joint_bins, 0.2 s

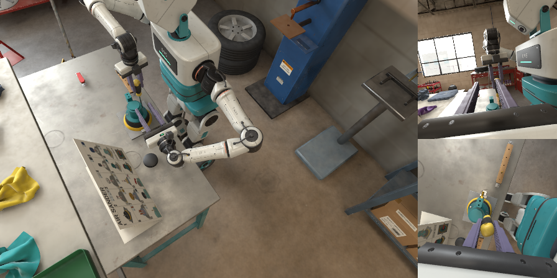R joints 121 14 -92 111 -60 85 -3, 307 2 241, 0 0 -100, -99 -14 0, 33. L joints 105 86 -118 113 5 65 -106, 354 177 307, -1 -100 6, -100 1 0, 48. Torso joints 395. Base. Camera 536 782 1203, -33 -34 -88, -82 57 8

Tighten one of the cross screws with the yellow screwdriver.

116 129 140 128 120 139 46 0 128 128 128 128 128 128 128 95 128 128 128 128
